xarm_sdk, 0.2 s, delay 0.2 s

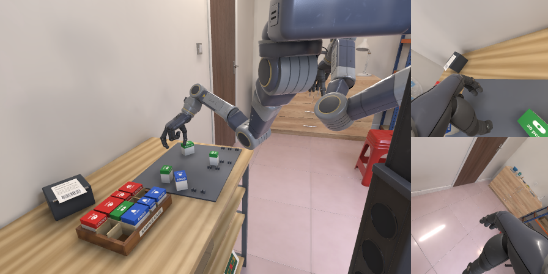R 533 -64 1058, 0 0 -100, 100 0 0, 96, tips 15 -12 123, 21 106 124, 4 106 125, -13 107 122, -28 104 102. L 450 545 876, -8 2 -100, 39 -92 -5, 62, tips 15 -8 124, 24 -85 126, 6 -85 126, -10 -41 66, -21 -39 60. Base. Camera -450 377 1259, 93 4 -37, 2 -100 -5
right.set_servo_cartesian([532.8, -64.1, 1058.2, -179.9, 0.2, 90.0])
right.set_gripper_position(850)
right.move_thumb(14.9, -12.0, 123.1)
right.move_index(21.1, 105.6, 124.2)
right.move_middle(3.9, 106.3, 125.3)
right.move_ring(-12.6, 106.7, 121.6)
right.move_little(-28.2, 104.4, 102.2)
left.set_servo_cartesian([450.0, 545.3, 875.8, -177.0, 3.9, 23.1])
left.set_gripper_position(547)
left.move_thumb(15.3, -8.2, 124.3)
left.move_index(24.0, -85.0, 125.8)
left.move_middle(6.2, -84.9, 125.6)
left.move_ring(-9.7, -40.7, 65.6)
left.move_little(-21.4, -39.0, 59.7)
base.move(0.0, 0.0, 0.0)

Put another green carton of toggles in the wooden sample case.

right.set_servo_cartesian([532.9, -64.4, 1058.1, -179.9, 0.1, 90.0])
left.set_servo_cartesian([530.9, 510.9, 866.0, -179.7, 0.6, 34.2])
left.set_gripper_position(543)
left.move_thumb(15.3, -8.7, 124.3)
left.move_index(24.0, -84.8, 125.8)
left.move_middle(6.2, -84.7, 125.6)
left.move_ring(-9.7, -40.8, 65.6)
left.move_little(-21.2, -39.1, 59.7)
base.move(0.0, -0.2, 0.0)
